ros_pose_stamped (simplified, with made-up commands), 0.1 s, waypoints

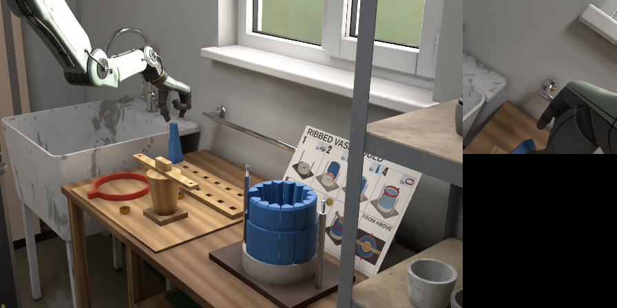R 796 194 202, 8 7 -99, 96 -26 6, 22, tips 19 28 148, 20 85 150, 8 52 89, -13 48 79. Camera -701 -1155 814, 75 56 -35, 59 -80 0
pose: {position: {x: 0.7962, y: 0.1939, z: 0.2023}, orientation: {x: -0.792, y: -0.609, z: -0.052, w: 0.002}}
gripper: {position: 0.0218}
thumb: {thumb_x: 0.0193, thumb_y: 0.0276, thumb_z: 0.1482}
index: {index_x: 0.0200, index_y: 0.0846, index_z: 0.1501}
middle: {middle_x: 0.0079, middle_y: 0.0523, middle_z: 0.0890}
ring: {ring_x: -0.0132, ring_y: 0.0484, ring_z: 0.0794}

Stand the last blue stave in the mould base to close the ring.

pose: {position: {x: 0.7963, y: 0.1931, z: 0.1902}, orientation: {x: -0.795, y: -0.605, z: -0.052, w: 0.002}}
gripper: {position: 0.0212}
thumb: {thumb_x: 0.0195, thumb_y: 0.0267, thumb_z: 0.1482}
index: {index_x: 0.0199, index_y: 0.0842, index_z: 0.1501}
middle: {middle_x: 0.0075, middle_y: 0.0517, middle_z: 0.0884}
ring: {ring_x: -0.0132, ring_y: 0.0483, ring_z: 0.0795}
